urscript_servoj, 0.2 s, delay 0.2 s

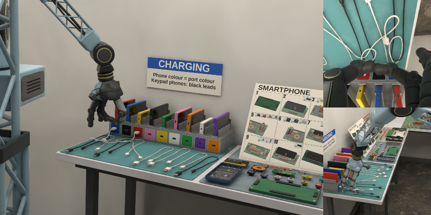R joints -21 62 -45 103 -110 -33 54, 744 -175 80, 15 -14 -98, 48 88 -5, 0, tips 0 -15 161, 30 93 177, 0 3 154, -30 93 177. Torso joints 644. Camera -938 -542 495, 97 10 -20, 12 -99 5
servoj([-0.3628, 1.0881, -0.7849, 1.8005, -1.9167, -0.5729, 0.9367])
rq_move(255)
set_thumb([0.000, -0.015, 0.161])
set_index([0.030, 0.093, 0.177])
set_middle([0.000, 0.003, 0.154])
set_ring([-0.030, 0.093, 0.177])
set_torso([0.644])

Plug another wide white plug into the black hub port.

servoj([-0.3234, 1.0614, -0.7282, 1.8315, -1.8539, -0.5398, 0.8294])
set_thumb([0.000, -0.016, 0.157])
set_index([0.030, 0.109, 0.169])
set_middle([0.000, 0.012, 0.158])
set_ring([-0.030, 0.113, 0.166])
